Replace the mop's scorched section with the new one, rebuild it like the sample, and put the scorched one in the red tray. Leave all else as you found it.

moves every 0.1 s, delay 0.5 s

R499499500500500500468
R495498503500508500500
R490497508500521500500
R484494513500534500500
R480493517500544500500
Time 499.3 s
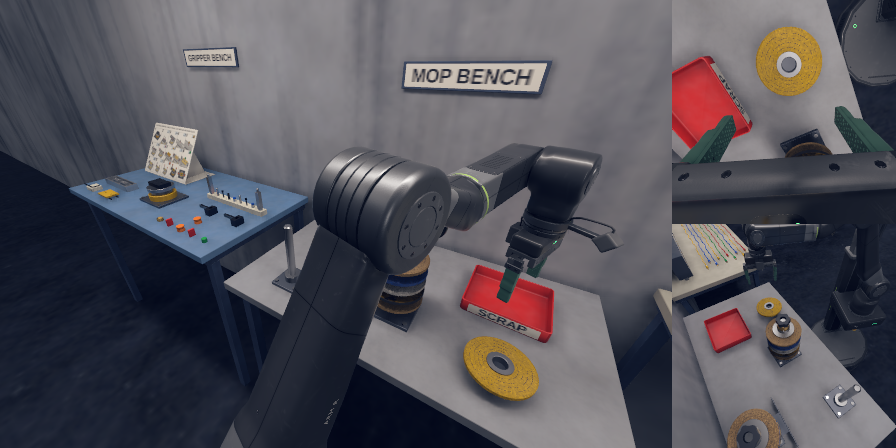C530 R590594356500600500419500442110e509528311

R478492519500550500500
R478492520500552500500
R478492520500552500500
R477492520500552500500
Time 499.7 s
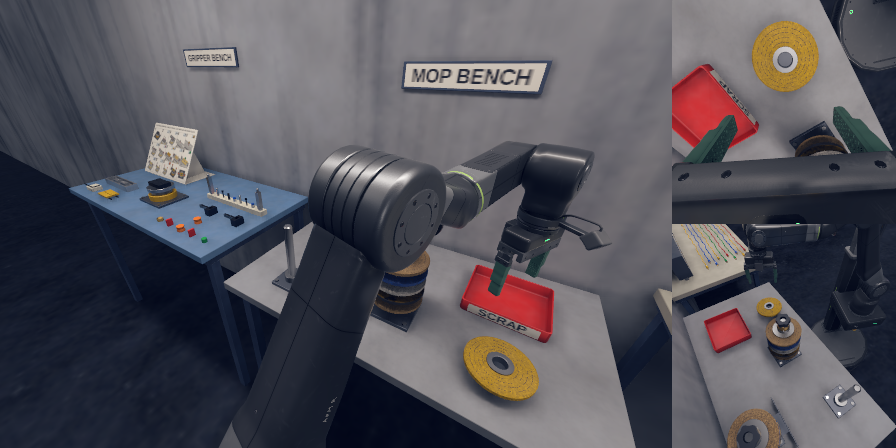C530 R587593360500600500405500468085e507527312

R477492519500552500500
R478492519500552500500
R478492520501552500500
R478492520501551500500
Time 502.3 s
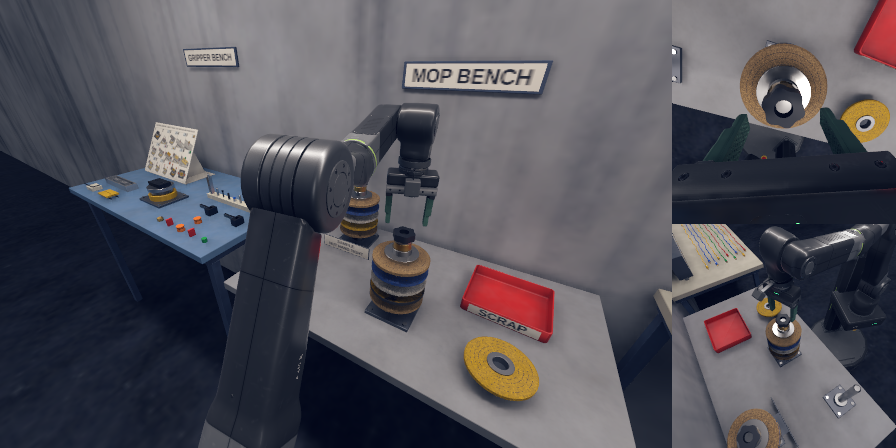C530 R543583401500600500598500481078e489527325

R499516500
R499521500
R500522500
R500517499
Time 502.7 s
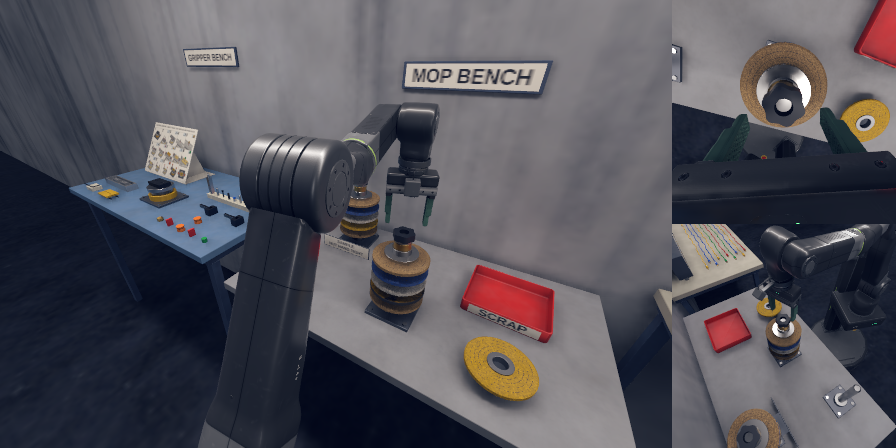C530 R543583401500600500598500481078e489527325

R499511499500501500460
R499506499500501500460
R499503499500500500460
R500501499
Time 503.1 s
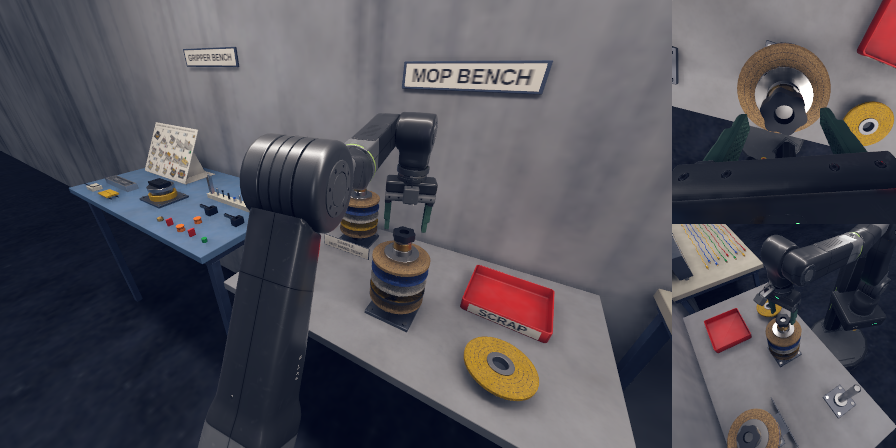C530 R542589401500600500598500481078e489527325

R500500499501500500460
R500499499500500500460
R499499499500500500490
R499499499501500500490
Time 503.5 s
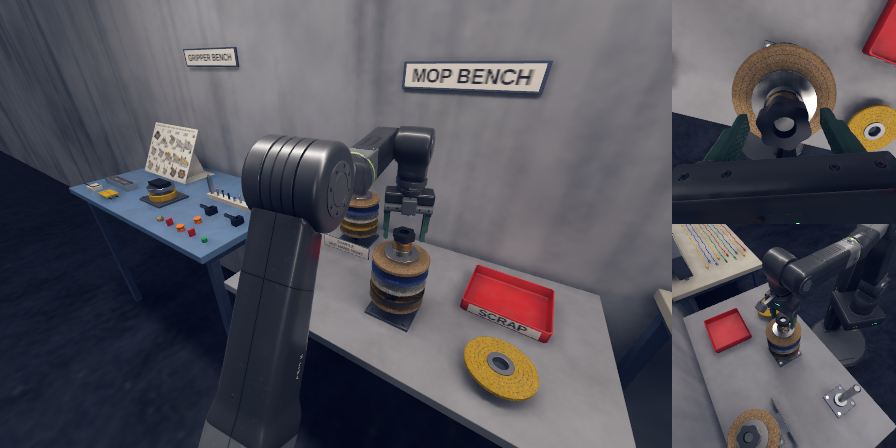C530 R542595401500600500598500480078e489528326

R499499499500500500490
hold
hold
hold
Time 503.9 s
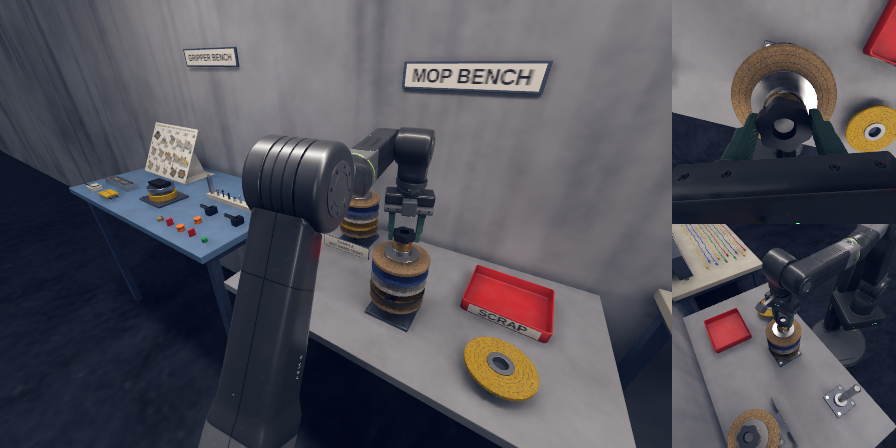C530 R542595401500600500598500480054e489528326

hold
R500499499500476500500
R500499499500452500500
R500499499500442500500
R499499499500441500500
R499499499500442500500
R499499499500442500500
R499499499500442500500
R500499499500443500500
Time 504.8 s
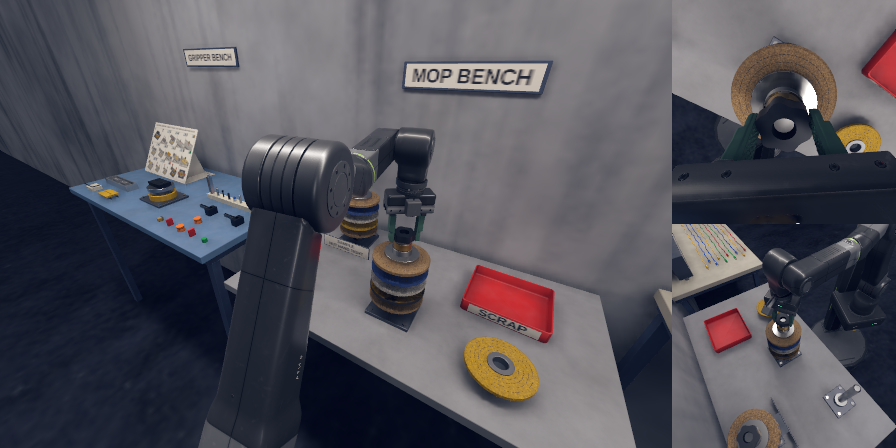C530 R543595401500600500597500525054e489527326

R500499499500443500500
R500499499500442500500
R499499499500442500500
R499499499500442500500
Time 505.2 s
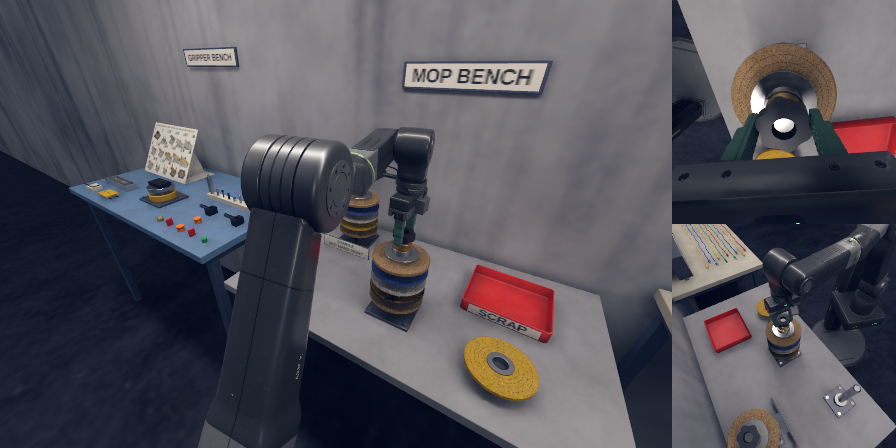C530 R542595401501600500542500591054e489527325

R499499499500442500500
R500499499500443500500
R500499499499443500500
R500499499499442500500
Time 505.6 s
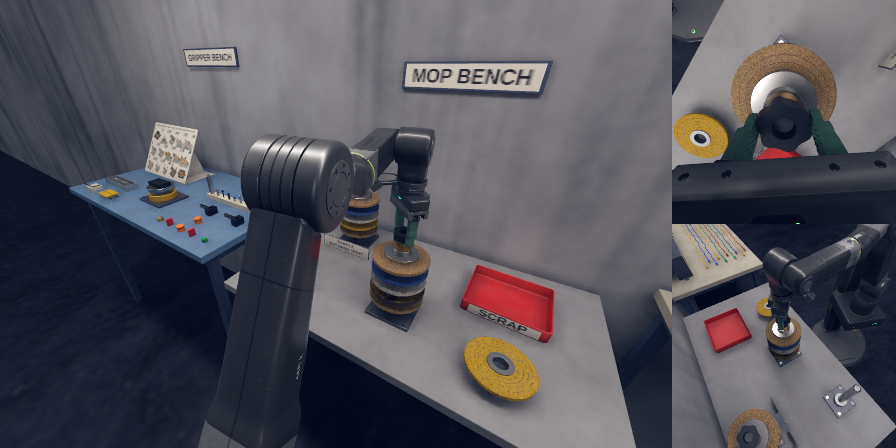C530 R543595401500600500468500595054e489527325

R499499499500442500500
R499499499500442500500
R499499499500442500500
R500499499500443500500
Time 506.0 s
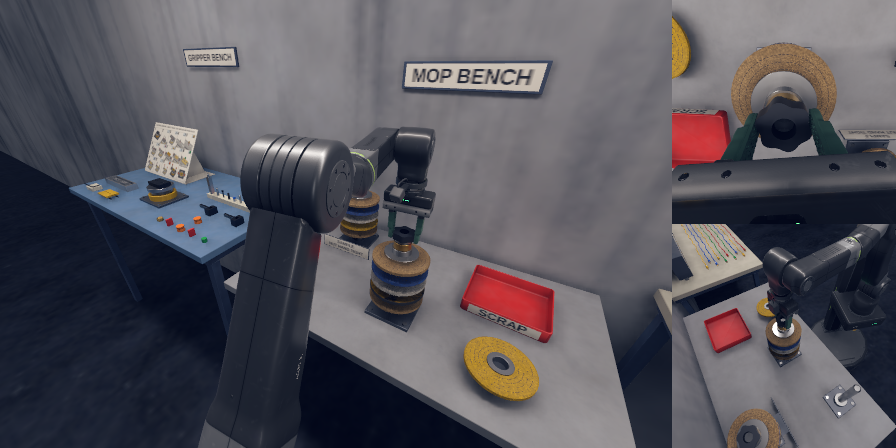C530 R543595401500600500404500527054e489527325

R500499499500443500500
R500499499500442500500
R499499499500442500500
R499499499500442500500
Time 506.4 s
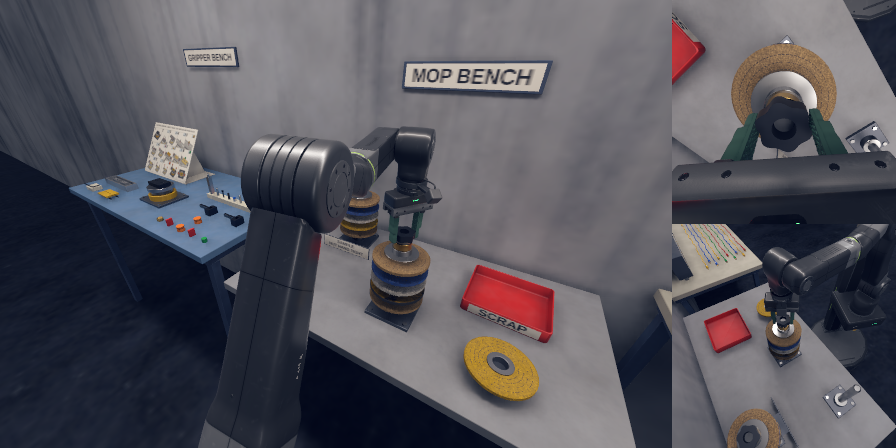C530 R543595401500600500412500452054e489527325

R499499499500442500500
R500499499500445500513
R500499499500458500500
R500499499500473500500
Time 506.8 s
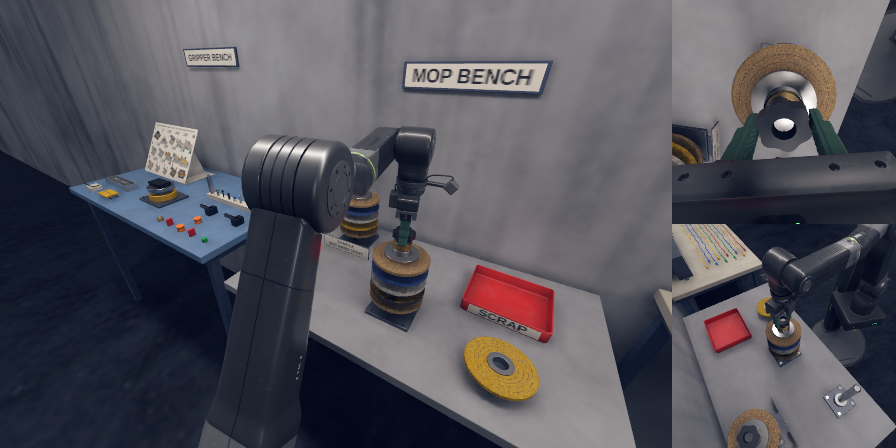C530 R543595401500600500480500402054e489527326

R499499499500487500500
hold
hold
hold
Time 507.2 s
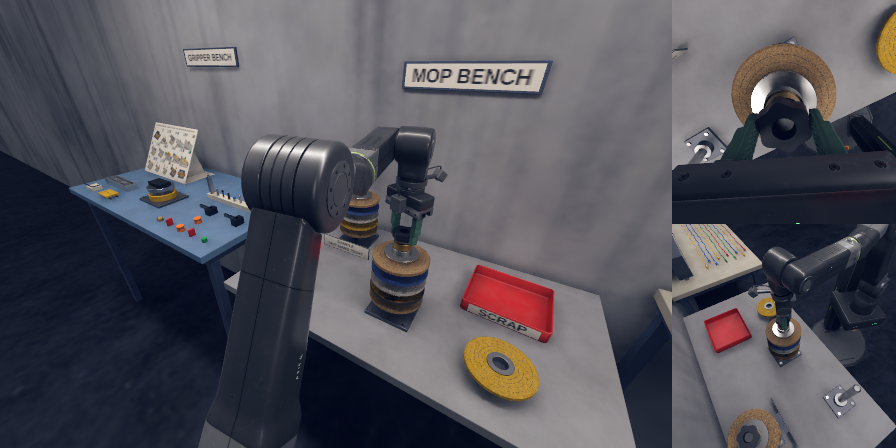C530 R543595401500600500567500426054e489527326

hold
hold
R500500499500524500500
R500500499500548500500
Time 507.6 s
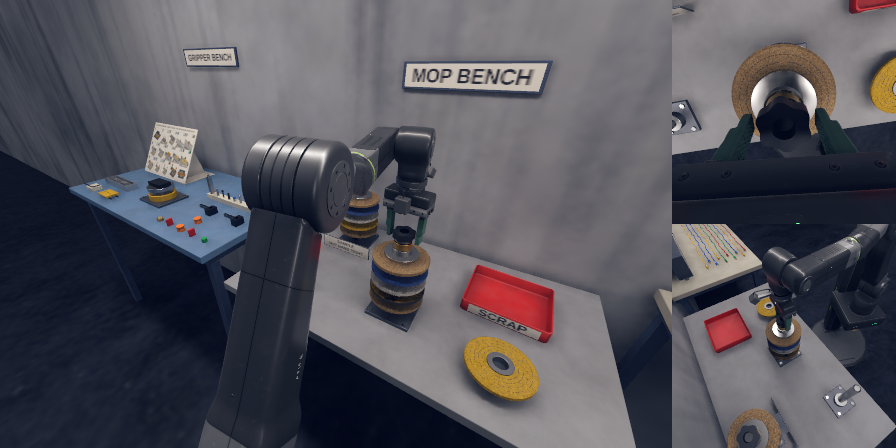C530 R542594401500600500579500438067e489527326

R500499499500557500500
R499499499500557499500
R499499499500558499500
R499499499500558500500
R500499499500557500500
R500499499500557500500
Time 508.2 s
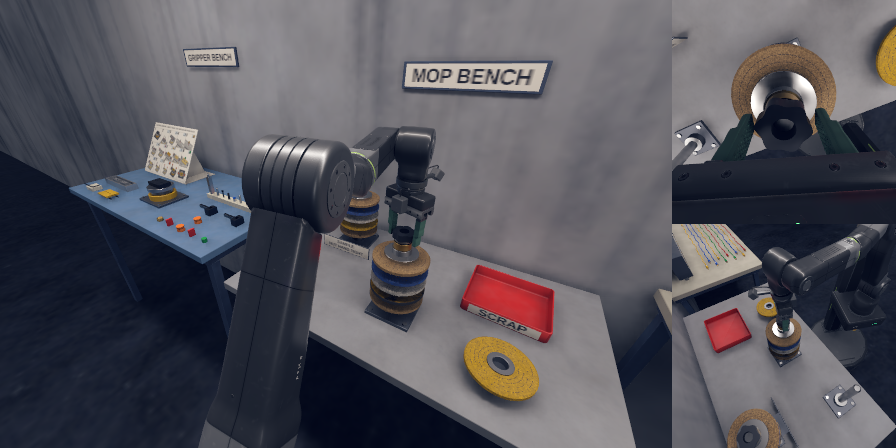C530 R543595401500600500552500415067e489528326

R499499499500558500500
R499499499500558500500
R499500499500557500500
R499500499500557500500
